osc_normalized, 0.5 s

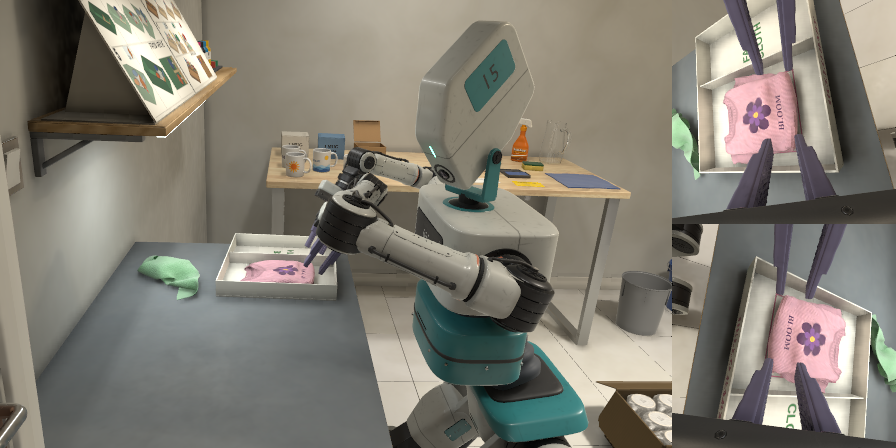R 348 -332 77, 45 29 -84, 89 -5 46, 30. L 355 -212 77, 41 -36 -84, -89 5 -45, 30. Base. Camera 451 1064 632, -10 -94 -33, -99 9 5

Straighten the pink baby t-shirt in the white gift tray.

[0.074, -0.142, 0.182, 0.073, 0.130, 0.022, 0.53, 0.098, 0.118, 0.185, -0.082, 0.131, -0.043, 0.53, 0.000, 0.000, 0.000]
